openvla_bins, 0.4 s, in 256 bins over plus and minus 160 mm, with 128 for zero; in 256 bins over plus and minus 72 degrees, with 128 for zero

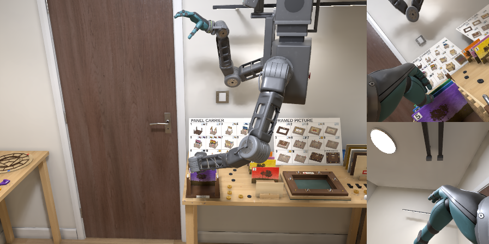R 4 -469 1586, -76 53 -38, -49 -85 -20, 96, tips 15 -12 123, 21 106 124, 4 106 125, -13 107 122. L 110 243 1789, 9 62 78, -13 78 -61, 12, tips 15 -33 125, 21 -61 125, 4 -60 125, -13 -61 122. Base. Camera 992, -3 -94 -35

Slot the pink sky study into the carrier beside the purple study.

128 128 128 128 128 128 255 128 128 128 128 128 128 128 128 128 128 128 128 154 110 134 100 127 131 32 128 128 128 128 128 128 128 128 128 128 128 128 128 128 128
